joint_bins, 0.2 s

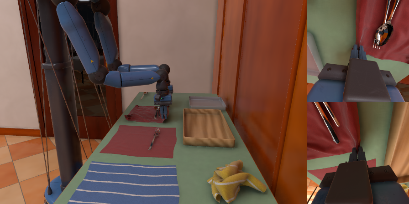R joints -25 13 79 -2 -88 -66, 491 -35 36, 8 0 -100, 100 1 8, 7. L joints -2 5 89 0 -89 -88, 483 206 33, 8 0 -100, -100 -1 -8, 6. Torso joints 728. Base. Camera 597 -1183 468, -14 95 -29, 99 14 -1

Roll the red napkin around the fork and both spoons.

124 117 150 123 126 132 20 128 117 147 128 130 128 19 128 128 128 128
